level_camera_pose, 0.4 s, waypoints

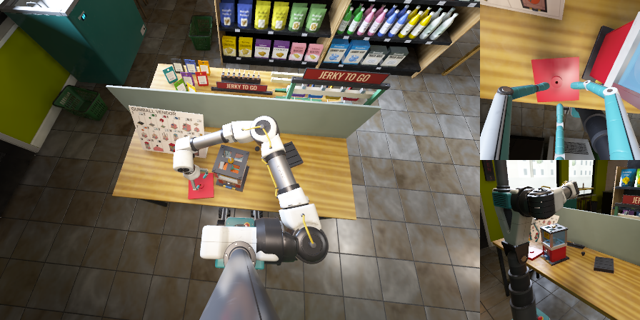R -234 992 262, 1 100 0, 88 -1 -48, 52, tips 0 -32 199, 28 16 200, -28 16 200. Base. Camera 1125, 0 93 36, 100 0 0
R442748315501600500588499452052t500500500i500500500m500500500 B500500500

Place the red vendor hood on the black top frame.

R439772314500600500590500457052t500501500
